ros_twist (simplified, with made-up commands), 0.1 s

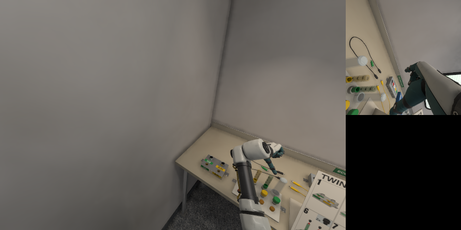R 573 -417 224, -9 -64 -76, 90 -38 21, 72, tips 15 -12 123, 15 106 124, 6 43 75, -10 40 66, -21 38 60. Base. Camera 83 9 719, 86 12 -49, 14 -99 0

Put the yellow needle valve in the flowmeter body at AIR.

twist: {linear: {x: -0.033, y: 0.030, z: -0.038}, angular: {x: 0.42, y: 0.15, z: -0.42}}
gripper: {position: 0.072}
thumb: {thumb_x: 0.000, thumb_y: 0.000, thumb_z: 0.000}
index: {index_x: 0.000, index_y: 0.000, index_z: 0.000}
middle: {middle_x: 0.000, middle_y: 0.000, middle_z: 0.000}
ring: {ring_x: 0.000, ring_y: 0.000, ring_z: 0.000}
little: {little_x: 0.000, little_y: 0.000, little_z: 0.000}
cmd_vel: {linear: {x: 0.000, y: 0.000}, angular: {z: 0.00}}
